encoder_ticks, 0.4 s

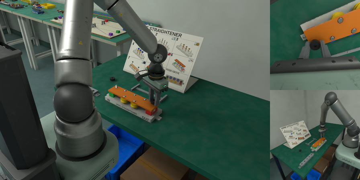R joints -45 38 -60 131 53 42 143, 415 -30 74, 0 0 -100, 27 96 0, 29. Torso joints 483. Base. Camera -244 -451 627, 66 53 -54, 63 -77 1
1530,2476,1371,3534,2648,2521,3676,29,483,0,0,2048

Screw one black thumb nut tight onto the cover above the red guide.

1531,2478,1371,3533,2651,2522,3680,44,483,0,0,2048
